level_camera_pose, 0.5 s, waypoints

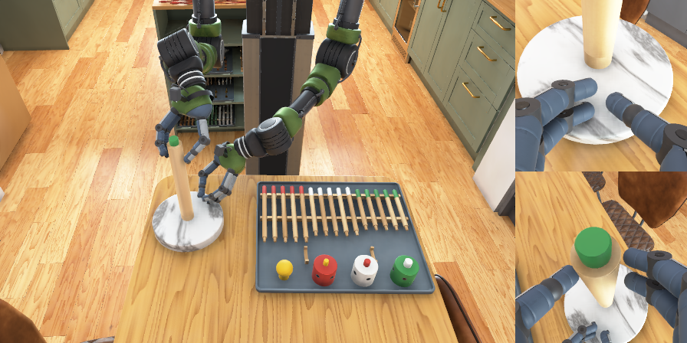R -174 575 656, -28 68 -68, -93 -2 37, 37, tips 0 -28 145, 12 27 147, -12 27 147. L -133 762 704, -56 56 -61, -73 1 68, 8, tips 0 13 145, 12 -12 147, -12 -12 147. Base. Camera 1762, 0 69 72, 100 0 0
R456644414472568432407498537037t500500500i500500500m500500500 L467690426444556439427501568008t500500500i500500500m500500500 B500500500

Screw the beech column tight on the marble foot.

R456643413531567432409500459027t500504500i500496500m500494500 L467694426444558440427500568017t500501501i500499500m500482506
